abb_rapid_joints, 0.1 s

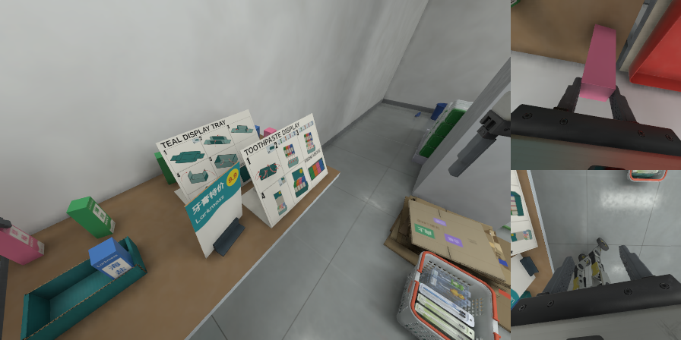R joints 125 82 -98 112 -75 113 -117, 331 -387 1168, 0 0 -100, -50 -86 0, 75. L joints 102 96 -121 76 -102 45 30, 366 703 944, 37 33 -87, -67 74 0, 46. Torso joints 473. Base. Head 0 40. Camera 125 0 1355, 77 0 -64, 0 -100 0
T_ROB_R: MoveAbsJ [125.4,82.3,-97.9,112.5,-74.5,113.1,-116.7], vmax, fine, tool0;
T_ROB_R: g_MoveTo 75.1;
T_ROB_L: MoveAbsJ [102.5,96.0,-120.7,75.9,-102.0,44.8,30.1], vmax, fine, tool0;
T_ROB_L: g_MoveTo 45.9;
Set_torso [472.7];
Set_base [0.0,0.0,0.0];
Set_head [0.0,40.1];

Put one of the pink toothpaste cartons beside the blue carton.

T_ROB_R: MoveAbsJ [125.5,82.5,-97.9,112.5,-74.5,113.1,-116.7], vmax, fine, tool0;
T_ROB_L: MoveAbsJ [103.2,97.9,-118.6,78.4,-102.8,47.0,28.3], vmax, fine, tool0;
T_ROB_L: g_MoveTo 40.8;
